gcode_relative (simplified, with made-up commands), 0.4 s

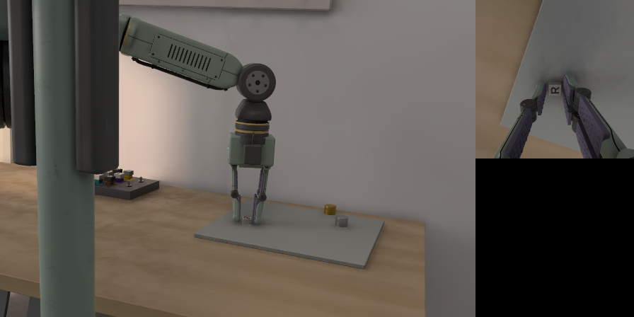R 696 -111 751, 0 0 -100, 37 -93 0, 25. Base. Camera -241 -390 1027, 94 30 -18, 32 -95 6

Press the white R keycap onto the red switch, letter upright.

G91 G1 X-0.2 Y-0.1 Z-2.1
